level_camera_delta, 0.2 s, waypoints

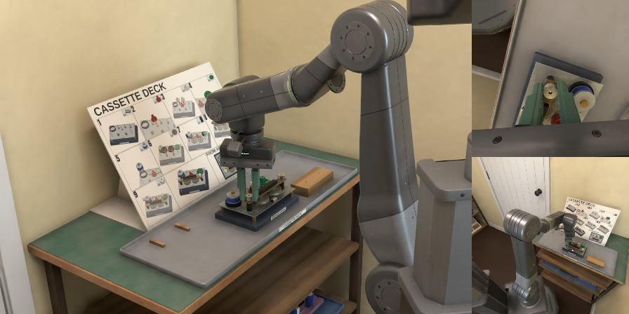R 3 651 1285, 0 100 1, -98 0 21, 16. Base. Camera 1531, -2 40 92, 100 4 0

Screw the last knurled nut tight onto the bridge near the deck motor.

R500500500500552501493 B500500500
